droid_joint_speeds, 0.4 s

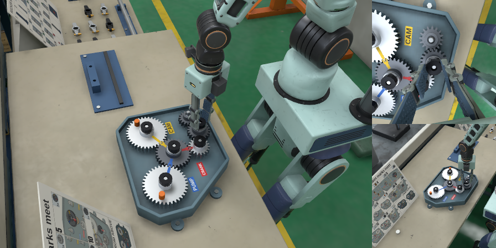R joints -12 9 -20 145 6 26 -127, 299 -32 101, 0 0 -100, -91 -41 1, 31. Torso joints 405. Base. Camera 605 551 828, -27 -60 -75, -94 34 7

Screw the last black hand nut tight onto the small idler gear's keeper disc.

[0.00, 0.00, 0.00, 0.00, 0.00, 0.00, 0.00, 0.67, 0.000, 0.000, 0.000, 0.000]
